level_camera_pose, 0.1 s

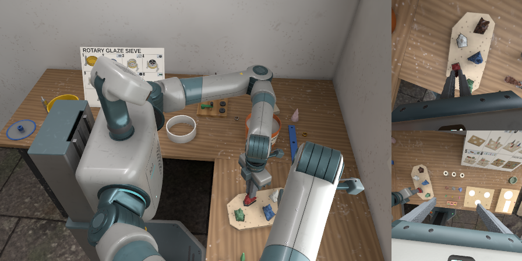R 190 698 327, 0 100 0, -14 0 -99, 128. L 169 1018 644, 0 100 0, 45 0 -89, 11. Base. Camera 1096, -3 72 69, 100 3 0
R547674332500600500486500401128 L542755411500600500545500411011 B500500500

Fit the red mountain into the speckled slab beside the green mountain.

L542756411500600500545500411009
